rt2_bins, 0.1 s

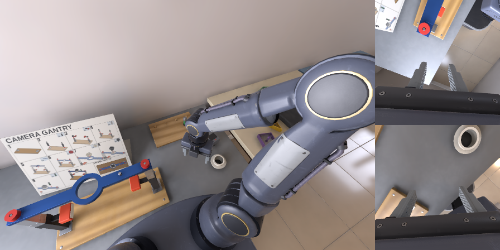R 297 -184 178, 0 0 -100, -72 -70 0, 82. L 244 436 370, 0 0 -100, -93 -36 0, 41. Base. Camera 40 -30 759, 57 -25 -78, -41 -91 0

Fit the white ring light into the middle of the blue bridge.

0 127 111 115 128 128 165 66 128 128 128 128 128 128 161 128 128 128
